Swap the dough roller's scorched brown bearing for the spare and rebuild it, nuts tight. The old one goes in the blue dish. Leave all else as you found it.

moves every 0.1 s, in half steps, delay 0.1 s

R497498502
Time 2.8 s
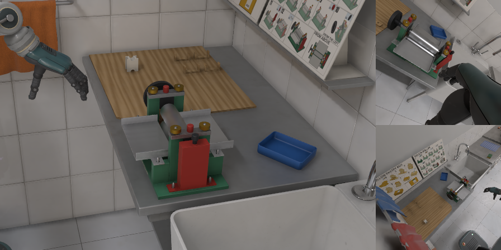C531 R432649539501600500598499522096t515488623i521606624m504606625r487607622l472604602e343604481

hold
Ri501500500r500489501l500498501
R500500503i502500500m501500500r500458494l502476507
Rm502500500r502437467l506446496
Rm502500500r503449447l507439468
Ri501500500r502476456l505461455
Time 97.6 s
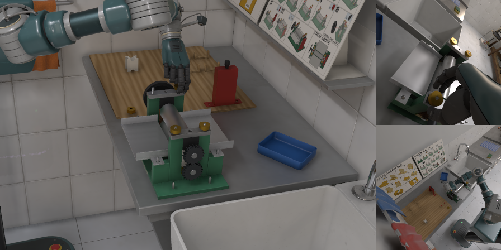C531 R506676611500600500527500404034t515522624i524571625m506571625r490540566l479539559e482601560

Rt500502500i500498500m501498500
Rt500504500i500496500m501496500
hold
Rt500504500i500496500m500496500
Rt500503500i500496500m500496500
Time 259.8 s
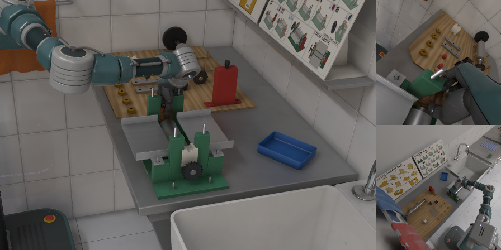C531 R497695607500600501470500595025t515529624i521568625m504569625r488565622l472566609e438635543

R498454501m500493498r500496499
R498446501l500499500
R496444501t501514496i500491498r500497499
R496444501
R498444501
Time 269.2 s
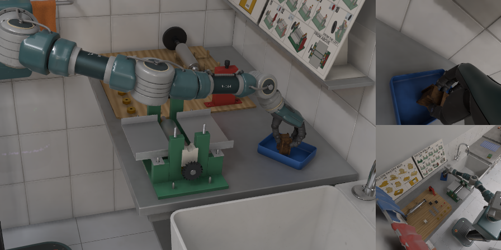C531 R586707588500600502599499511024t515528624i521567625m504568625r488561621l472565609e486644550

hold
R496496501
hold
hold
Rt501510498i500493498m500496499
Rt500504500i500498500m500499500
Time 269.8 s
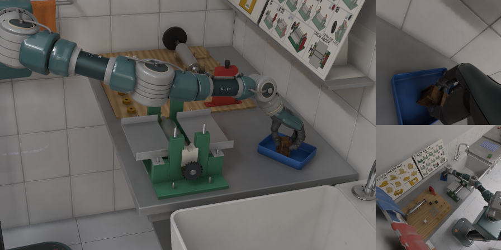C531 R586709588500600502599499511024t515528624i521567625m504568625r488561621l472565609e486645551

Rt500499500i500501500m500501500r500501500l500501500
Rt500499500i500502500m500501500r500502500l500502500
Rt500498500i500502500m500502500r500503500l500503500
Rt500498500i500502500m500502500r500503500l500503500
Rt500495500i500505500m500505500r500507500l500507500
Rt500495500i500504500m500504500r500511500l500510500
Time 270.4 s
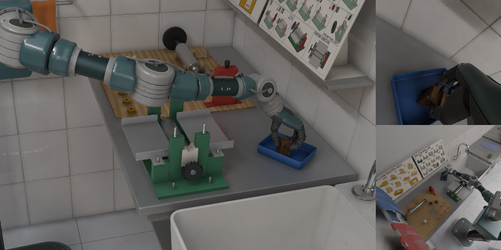C531 R586709588500600502599499511030t515525624i521570625m504570625r488563621l472568609e486645551

Rt500496500l500508500
Ri500501500
hold
Rt500499500
R496494501
R494478502
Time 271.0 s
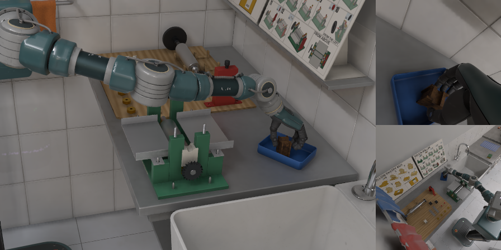C531 R586709588500600502599499511039t515520624i521574625m504574625r488574621l472577609e486645551

R492458506500498500500e500478490
R483438521500488500500e502470483
R472430542500476500500e501468482
R457436569500460500500
R444446591500446500500
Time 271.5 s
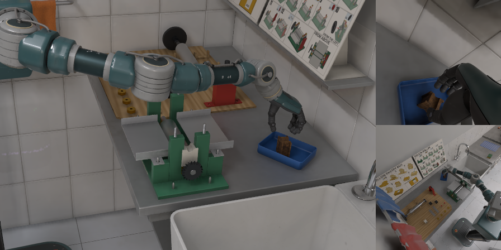C531 R583696594501600502597499522039t515520624i521574625m504574625r488574621l472577609e486639547

R437452605500440500500
R435450606500440500500
R431452604500444500500e504490525
R429452601500446500500e505486529
R427454602500448500500e507484538
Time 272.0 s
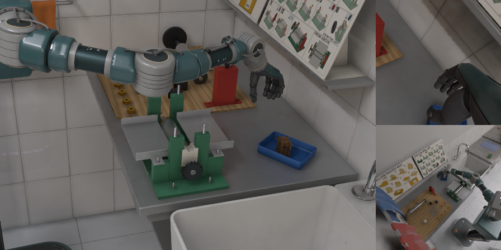C531 R567684619500600501574499567039t515520624i521574625m504574625r488574621l472577609e486636548

R426454600498450501500
R423452600500452500500
R422452596500456500500
R421456594500458500500
R420460595500458500500
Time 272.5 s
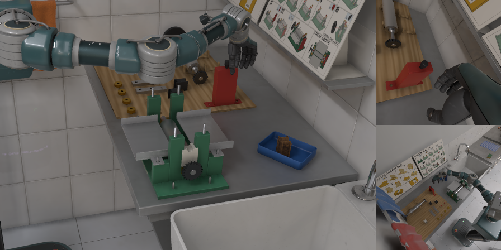C531 R549672645500600500540500592039t515520624i521574625m504574625r488574621l472577609e488633558

R417482595500460500500e498496565
R413504593500464500500e496502564
R410524590500468500500e493514559
R409534588500470500500e491520563
R409538588500470500500
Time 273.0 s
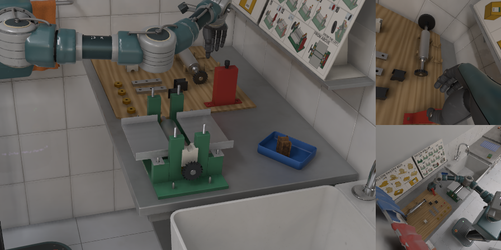C531 R528672669500600500507500600039t515520624i521574625m504574625r488574621l472577609e487632573

R409536588500472500500
R408534587500476500500
R405534584500478500500
R404534582502480499500e473516566
R403536580502482499500e473498569
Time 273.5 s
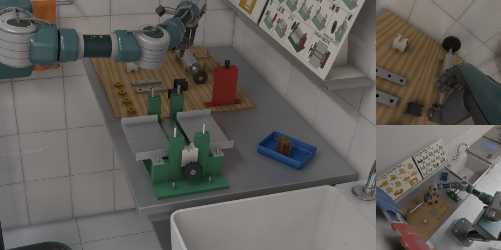C531 R505681691500600499484501599039t515520624i521574625m504574625r488574621l472577609e482638590

R403534580500484500500e465498573
R403534578500486500500e459508575
R399536576500488500500e453520570
R400532573502492499500e452518568
R403530570502494499500e446516567
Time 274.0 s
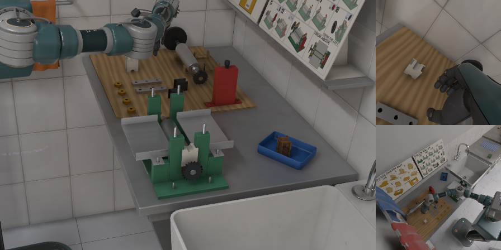C531 R480691712500600499472501596039t515520624i521574625m504574625r488574621l472577609e473640608

R411528564500494500500e440512567
R428522551500494500500e446512557
R452516532e463506537
R477508513e482502516
hold
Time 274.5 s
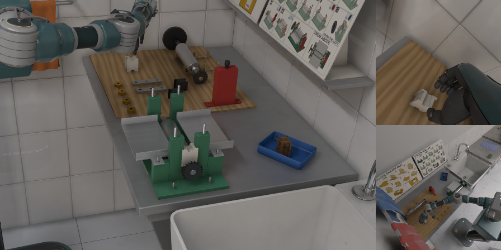C531 R462697725500600499468501595039t515520624i521574625m504574625r488574621l472577609e461642622

hold
R499498498
hold
hold
hold
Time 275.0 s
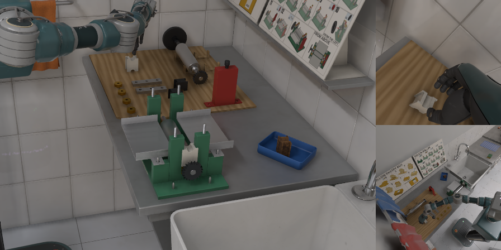C531 R462697726500600499468501595039t515520624i521574625m504574625r488574621l472577609e460642623

hold
hold
R499500496
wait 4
Re500492500
hold
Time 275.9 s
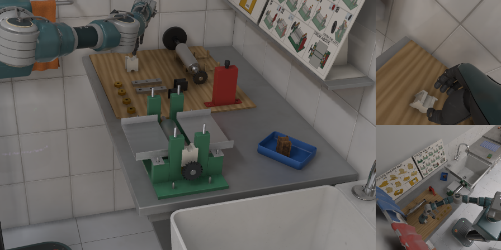C531 R462697725500600499468501595039t515520624i521574625m504574625r488574621l472577609e460642623

hold
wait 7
R499498496 B500501500
R499498493 B500503500
R500498490 B500504500
R500500487 B501505500
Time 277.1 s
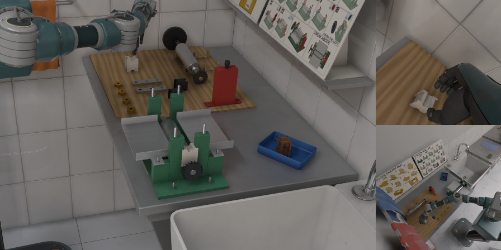C531 R462697725500600500468500595039t515520624i521574625m504574625r488574621l472577609e461641623

R502500486 B501506500
R504498482 B501508500
R504498482 B500509500
R504498479e518494481 B500510500
R503500478 B500511501
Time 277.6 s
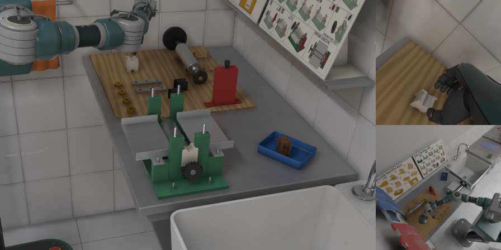C531 R462697725500600500468500595039t515520624i521574625m504574625r488574621l472577609e464641622

R505498474 B501512501
R506500472 B501512500
R508500471 B501513500
R507500469 B501514500
R505498468 B501516501
